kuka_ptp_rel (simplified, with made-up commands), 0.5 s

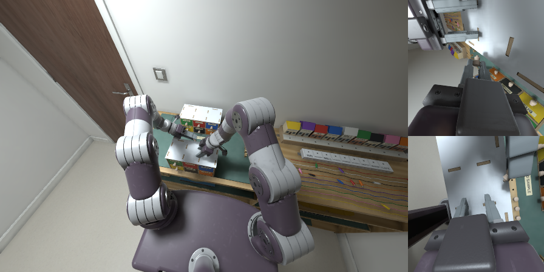R joints -30 48 1 111 -98 -26 43, 392 120 176, -1 51 -86, 100 0 -1, 40. L joints 24 47 27 81 -119 -70 -81, 470 172 203, 9 -86 -50, 24 51 -83, 16. Torso joints 832. Base. Camera 12 16 869, 58 12 -81, 20 -98 0

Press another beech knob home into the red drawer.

R: PTP_REL {A1 -0.01, A2 -0.02, A3 0.02, A4 0.02, A5 0.06, A6 0.01, A7 -0.06}
R: GRIP(40.1)
L: PTP_REL {A1 9.42, A2 -3.80, A3 4.14, A4 14.05, A5 3.33, A6 -1.10, A7 23.22}
L: GRIP(0.0)
